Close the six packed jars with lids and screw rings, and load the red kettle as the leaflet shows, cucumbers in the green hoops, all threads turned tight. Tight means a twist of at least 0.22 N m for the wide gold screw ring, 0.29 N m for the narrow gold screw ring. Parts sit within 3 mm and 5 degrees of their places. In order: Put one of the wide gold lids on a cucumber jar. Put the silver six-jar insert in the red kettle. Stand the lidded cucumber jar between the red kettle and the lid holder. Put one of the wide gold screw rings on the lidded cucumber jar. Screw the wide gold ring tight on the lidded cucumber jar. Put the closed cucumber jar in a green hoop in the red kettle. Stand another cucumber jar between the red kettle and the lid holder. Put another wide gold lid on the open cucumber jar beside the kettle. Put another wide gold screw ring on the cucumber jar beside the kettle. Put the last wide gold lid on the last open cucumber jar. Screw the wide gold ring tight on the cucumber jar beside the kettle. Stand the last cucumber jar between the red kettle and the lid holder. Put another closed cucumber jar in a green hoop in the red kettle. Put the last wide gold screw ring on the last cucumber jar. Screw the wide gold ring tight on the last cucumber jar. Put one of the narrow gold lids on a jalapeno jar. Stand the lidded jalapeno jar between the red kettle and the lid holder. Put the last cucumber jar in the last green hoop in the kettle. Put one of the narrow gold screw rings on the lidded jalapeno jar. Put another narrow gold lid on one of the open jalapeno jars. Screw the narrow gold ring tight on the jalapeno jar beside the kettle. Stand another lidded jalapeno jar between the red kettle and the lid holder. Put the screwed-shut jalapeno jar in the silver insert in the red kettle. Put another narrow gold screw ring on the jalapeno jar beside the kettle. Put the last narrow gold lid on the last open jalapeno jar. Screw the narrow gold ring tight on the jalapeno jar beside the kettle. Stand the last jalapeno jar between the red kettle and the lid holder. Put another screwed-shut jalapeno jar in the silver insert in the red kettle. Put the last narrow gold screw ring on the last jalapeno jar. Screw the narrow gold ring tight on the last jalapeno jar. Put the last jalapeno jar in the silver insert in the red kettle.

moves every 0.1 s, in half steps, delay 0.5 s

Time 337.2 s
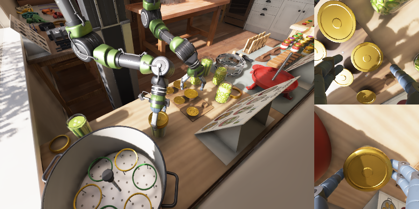C548 R500632346501600500537500593083t500451645i512552646m488551647e426571398 L550642412500600500598500483095t500557645i512444647m488445647e490570488

hold
R493518503502512501500
hold
hold
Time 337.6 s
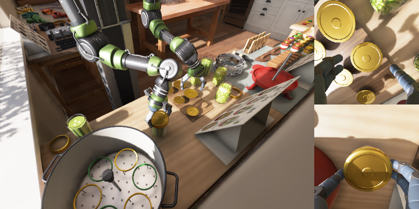C548 R500632347501600499574499568083t500452644i512552646m488551647e433569394 L550642412500600500598500483095t500557645i512444647m488445647e490570488

hold
R496504502t500517499i500485500m500486500
R499494502t500501500i500500501m500500501
R499492502t500498500i500501500m500501500
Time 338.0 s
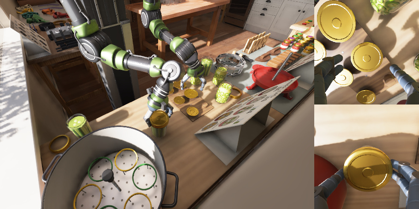C548 R500632347501600499582500557083t500452644i512552646m488551647e436569393 L550642412500600500598500483095t500557645i512444647m488445647e490570488

R499492502t500497500i500502500m500502500
R499494502500490500500t500497500i500503500m500503500
R499496502500478500500t500492500i500505500m500506500
R499498502500452500500t500494501i500504500m500504500
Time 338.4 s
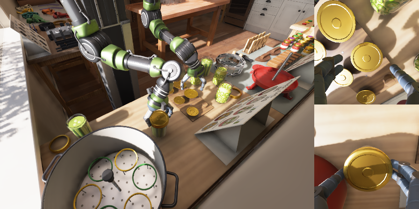C548 R500632347501600500582500557083t500452644i512552646m488552647e436569393 L550642412500600500598500483095t500557645i512444647m488445647e490570488

R498498499500430500500i500499500m500501500
R497500500500414500500m500498500
R498500499498410499500
R497500500498410499500t500501500
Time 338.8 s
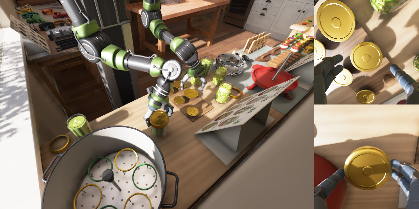C548 R500631347500600500581500559091t500448644i512556646m488555647e436569393 L550642412500600500598500483095t500557645i512444647m488445647e490570489

R499498502498416499500
R499498502498442499500
R500498500498470499500
hold
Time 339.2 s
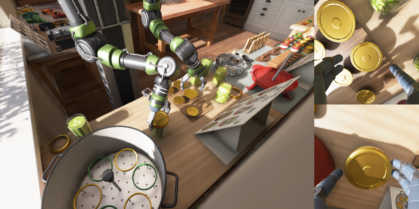C548 R500631346500600501550499586098t500442645i512557646m488557647e431570395 L550642412500600500598500483095t500557645i512444647m488445647e490570489

hold
hold
Rt500505500i500495500m500496500
Rt500513500i500487500m500489500
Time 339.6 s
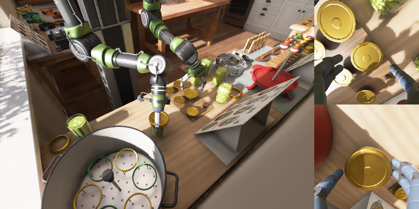C548 R500631346500600500508500600096t500443645i512556646m488556647e423571399 L550642412500600500598500483095t500557645i512444647m488445647e490570489

R497498500i500499500m500495500
R497500500t500505501i500495501m500496501
R493514503500508500500t500516500i500486501m500487501
R491526506500520500500t500526497i500474499m500475499
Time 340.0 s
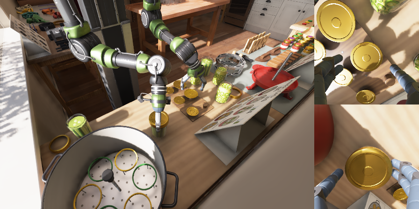C548 R500631346500600500506500600096t500443645i512556646m488556647e423572399 L550642412500600500598500483095t500557645i512444647m488445647e490570488

R491526506500550500500t500528496i500473499m500474499
R491524506502578501500t500532494i500470497m500470497
R490522503502594501500i500472498m500472498
R492522504500592503500t500533495i500472498
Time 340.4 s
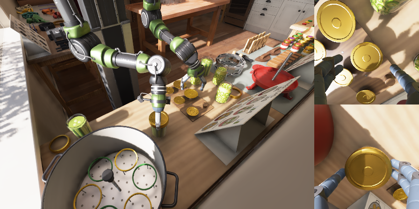C548 R500631346500600500506500600087t500451646i512554646m488554647e423572399 L550642412500600500598500483095t500557645i512444647m488445647e490570489

R492520504500580503500
R492520504502566504500
R493520503503552502500
R492520501503540502500
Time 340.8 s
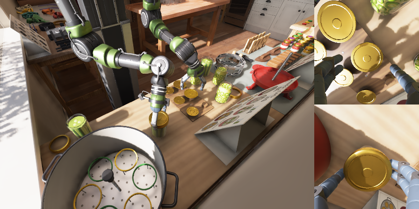C548 R500632347501600500537500593083t500451645i512551646m488552646e426571398 L550642412500600500598500483095t500557645i512444647m488445647e490570488

R493520503500526503500
R493520503500514503500
hold
hold
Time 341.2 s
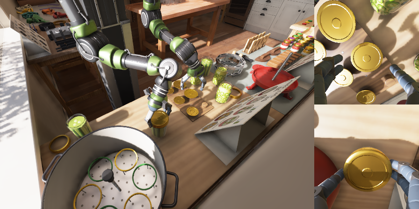C548 R500632347501600499573500568083t500451644i512551646m488552646e433570395 L550642412500600500598500483095t500557645i512444647m488445647e490570488

R493502503
R493482503502500501500
R493456503502482501500
R496424502500462500500
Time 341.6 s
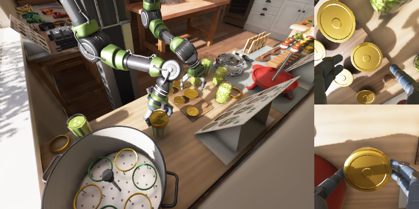C548 R500632347501600499582500558083t500451644i512551646m488552646e436569393 L550642412500600500598500483095t500557645i512444647m488445647e490570488

R499386502500442500500
R496356502500434500500
R489346495500434500500
R479348485498442499500
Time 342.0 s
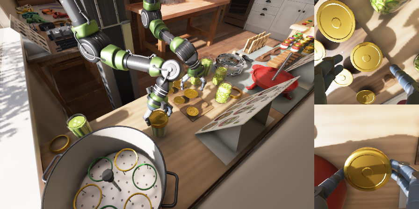C548 R499631347500600500581500558083t500451644i512551646m488552646e435569393 L550642412500600500598500483095t500557645i512444647m488445647e490570488

R464362471499454502500
R450374459499464502500
R433392446499478502500
R418410433
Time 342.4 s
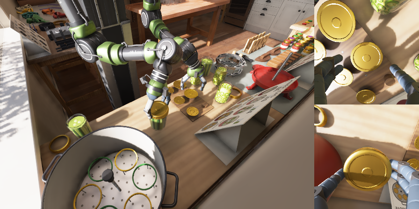C548 R499612347500600501558499582083t500451645i512551646m488552646e431570395 L550642412500600500598500483095t500557645i512444647m488445647e490570489

R401434419500504500500
R390452410500518500500
R381472402500532500500
R376488398499544502500
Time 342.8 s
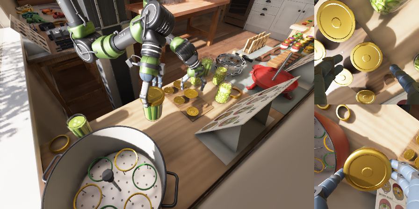C548 R493589342500600500533500594083t500451645i512551646m488552646e430570395 L550642412500600500598500483095t500557645i512444647m488445647e490570489

R381508399499554502500
R387524406499562502500
R399546417499566502500
R412566427499568502500
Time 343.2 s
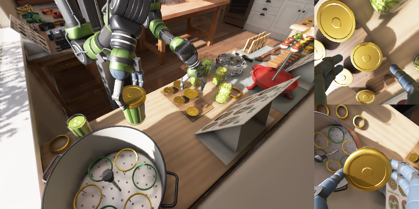C548 R476578328501600501537499593083t500451645i512551646m488552646e428570391 L550642412500600500598500483095t500557645i512444647m488445647e490570489

R429588441499570502500
R444608455499568502500
R462628470499560502500
R476638482497548500500
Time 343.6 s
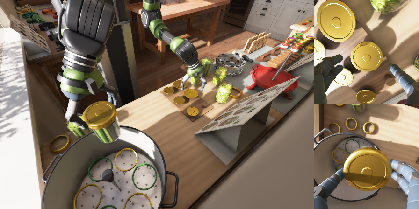C548 R456580310501600501564499577083t500451645i512551646m488552646e426569385 L550642412500600500598500483095t500557645i512444647m488445647e490570489

R489636495497528500500
R496624502497514500500
R499598504
R501570506
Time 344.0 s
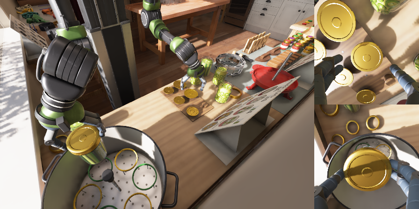C548 R444597300501600501589499546083t500451645i512551646m488552646e424569381 L550642412500600500598500483095t500557645i512444647m488445647e490570489

R502536504
hold
R500498503
hold
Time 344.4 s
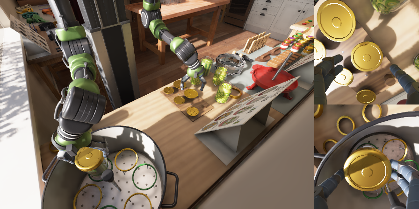C548 R441620298500600500595500530083t500451645i512551646m488552646e423569382 L550642412500600500598500483095t500557645i512444647m488445647e490570489

hold
hold
hold
R502492501
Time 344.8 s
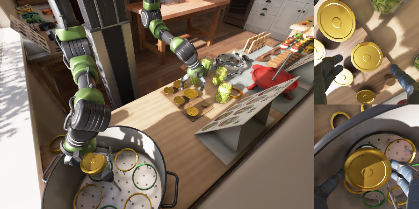C548 R442628298500600500595500530083t500451645i512551646m488552646e423569382 L550642412500600500598500483095t500557645i512444647m488445647e490570489

hold
hold
hold
hold
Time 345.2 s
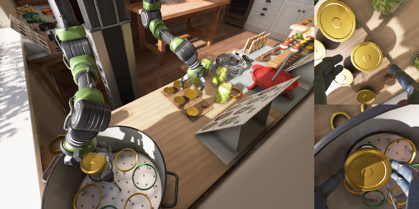C548 R442628298500600500595500530083t500451645i512551646m488552646e423569382 L550642412500600500598500483095t500557645i512444647m488445647e490570489

hold
R499500504
R499508504
R499512504
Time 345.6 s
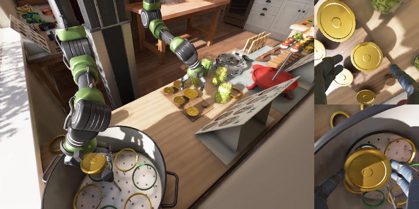C548 R442627298500600500595500530083t500451645i512551646m488552646e423569382 L550642412500600500598500483095t500557645i512444647m488445647e490570489

R500508503
hold
hold
hold
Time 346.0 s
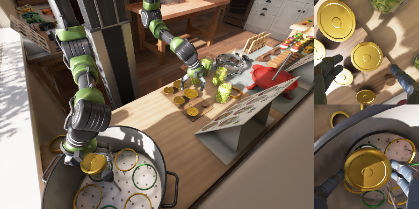C548 R442628298500600500595500530083t500451645i512551646m488552646e423569382 L550642412500600500598500483095t500557645i512444647m488445647e490570489

R499500502t500517499i500486500m500486500
R499498502t500500501i500500501m500500501
R499488502t500499500i500501500m500501500
R499474502t500497500i500502500m500502500
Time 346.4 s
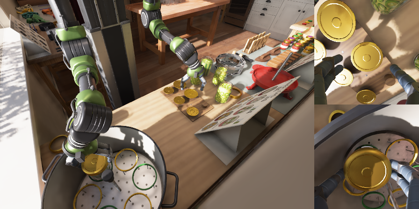C548 R442630298500600500595500530083t500451644i512551646m488552646e423569382 L550642412500600500598500483095t500557645i512444647m488445647e490570489

R499452502t500497500i500503500m500503500
R498430503t500494500i500504500m500504500
R494414508t500496500i500502500m500502500
R489406515i500499500m500499500
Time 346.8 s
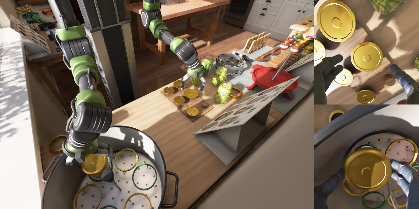C548 R442630298500600500595500530085t500450645i512552646m488553646e423569382 L550642412500600500598500483095t500557645i512444647m488445647e490570489

R482408524502498501500t500500501
R474418533502494501500m500498500
R464432546502490501500
R455448556500488500500
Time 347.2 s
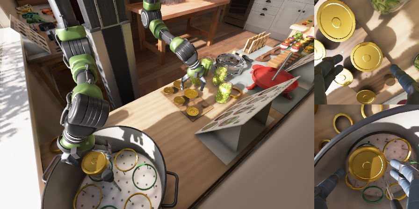C548 R442621298500600500595500530094t500445645i512556646m488557647e423569382 L550642412500600500598500483095t500557645i512444647m488445647e490570489

R445464566
R437478578
R426496589502506501500
R419510599502516501500
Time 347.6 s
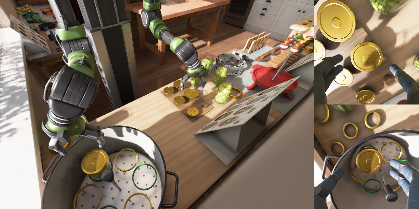C548 R439606302500600500595500532094t500444646i512555646m488555647e422570384 L550642412500600500598500483095t500557645i512444647m488445647e490570489

R415522604502530501500
R415532604500538500500
R425542594500544500500
R435552579502546501500
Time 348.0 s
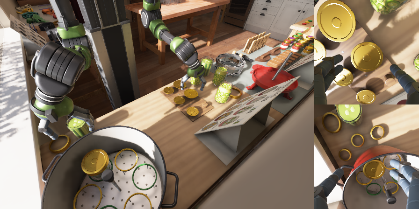C548 R429600314500600499593500536094t500444646i512555646m488555647e417572395 L550642412500600500598500483095t500557645i512444647m488445647e490570489

R452562559502550501500
R465568541502552501500
R481564523500542500500
R491556513502526501500
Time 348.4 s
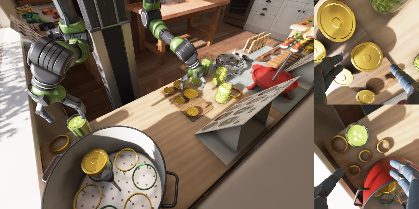C548 R415604331501600500598499519094t500444646i512555646m488555647e411572412 L550642412500600500598500483095t500557645i512444647m488445647e490570488

R495536506
R498518503499504502500
hold
hold
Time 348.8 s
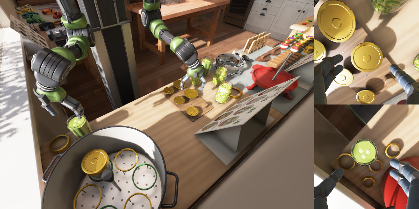C548 R406615341501600500599499489094t500444646i512555646m488555647e410570423 L550642412500600500598500483095t500557645i512444647m488445647e490570488

R499498502500500500500
R500500503t500498500i500502500m500502500 L499502502
R500512510 L502516501
R500528520 L502532501502500501500
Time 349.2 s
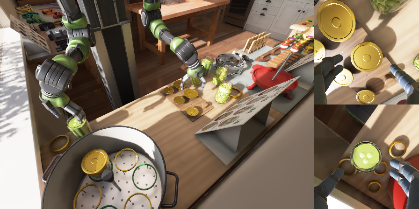C548 R406621342500600500598500481094t500444646i512555646m488555647e410570424 L550642412500600500598500483095t500557645i512444647m488445647e490570488

R501544523 L503542502
R500554517 L502544501
R500556510 L502536501
R499550504 L499528502
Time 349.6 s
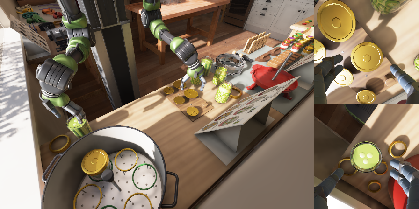C548 R406621342500600500598500481094t500444646i512555646m488555647e410570424 L550642412500600500598500483095t500557645i512444647m488445647e490570488

R499538502
R499528502 L499506502
R499516502
hold
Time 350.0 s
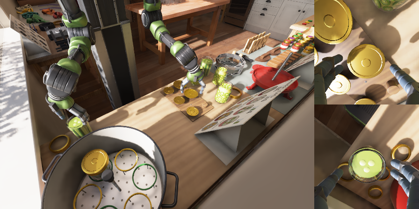C548 R406629345500600500598500481097t500442646i512557646m488556647e410569427 L551649412499600501598501483095t500557645i512444647m488445647e491570487

hold
hold
hold
hold
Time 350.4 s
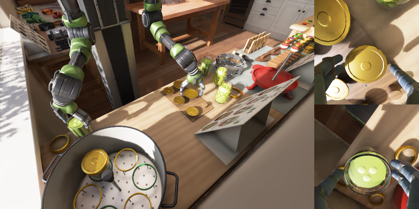C548 R406635345500600500598500481097t500442646i512557646m488557647e410569426 L551652412499600501598501483095t500557645i512444647m488445647e492571486

R499500502
hold
hold
Rt500507500i500491500m500492500 Lt500494501i500507500m500507500
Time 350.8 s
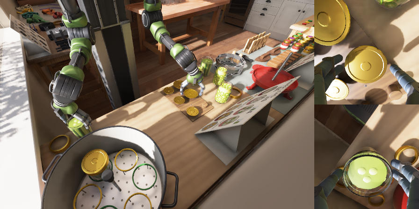C548 R406636345500600500598500481097t500442646i512557646m488557647e410569426 L551652412499600501598501483095t500557645i512444647m488445647e492571486

Rt500511500i500488500m500488500 Li500510500m500510500
Rt500511500i500488500m500488500 Lt500494500i500504500m500504500
Rt500511500i500488500m500488500 Lt500496500i500504500m500504500
Rt500500499i500499500m500499500 Lt500496500i500503500
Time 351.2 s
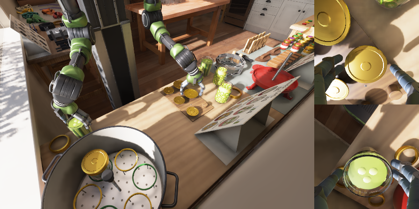C548 R406636345500600500598500481097t500442646i512557646m488557647e410569426 L551652412499600501598501483095t500557645i512444647m488445647e492571486

Rt500511499i500490500m500491500 Lt500499500i500502500m500502500
Rt500524497i500481499m500482499 Lt500499500
Rt500533494i500474497m500474497 Lt500498500m500502500
Ri500474497
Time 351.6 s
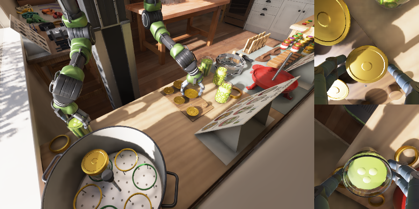C548 R406636345500600500598500481080t500451646i512548646m488548647e410569426 L551652412499600501598501483083t500551646i512451647m488451647e492571486

Rt500533494i500471496m500472496
Rt500532494
hold
hold
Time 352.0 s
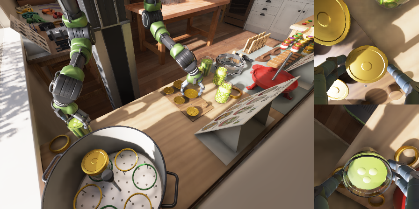C548 R406636345500600500598500481077t500453645i512547647m488547647e410569426 L551652412499600501598501483081t500550646i512452647m488452647e492571486

hold
R500492500
R502478501
R514464501500492500500
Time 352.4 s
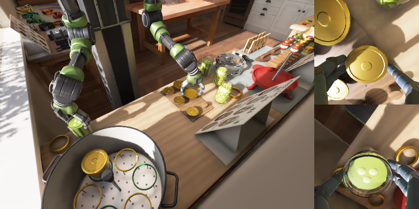C548 R406636345500600500598500481076t500454645i512547646m488547647e410569427 L551652412499600501598501483081t500550646i512452647m488452647e492571486

R539452501500480500500
R573446501500462500500 L499500502
R608448501500446500500
R632452502500434500500
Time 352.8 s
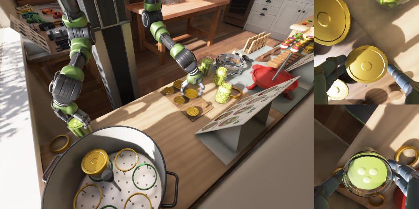C548 R406636345500600500598500481076t500454645i512547646m488547647e410569426 L551652412499600501598501483081t500550646i512452647m488452647e492571486

R645456501501428498500
R651456503500428497500
R652456501500430497500
R654454502500434497500
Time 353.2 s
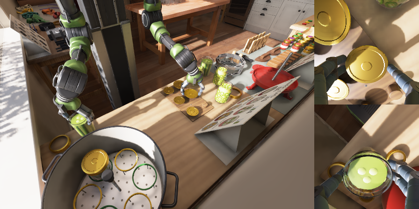C548 R414629345500600500600500496076t500454645i512547646m488547647e407569427 L550652412499600501598501483081t500550646i512452647m488452647e492571486

R654454502501438498500
R650458504501446498500
R642462501501452498500
R632472502501460498500
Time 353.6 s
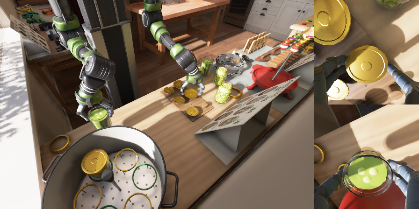C548 R438622345499600500593501536076t500454645i512547646m488547647e401570420 L550652412499600501598501483081t500550646i512452647m488452647e492571486

R622482502500466497500
R610496501500470497500
R598510501500476497500
R586526500501480498500
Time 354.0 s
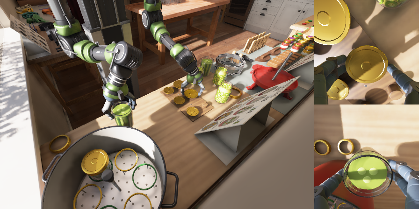C548 R465615345499600500574501567076t500454645i512547647m488547647e407572408 L551652412499600501598501483081t500550646i512452647m488452647e492571486

R573544501501484498500
R558558502501488498500
R540572502500490497500
R526572502
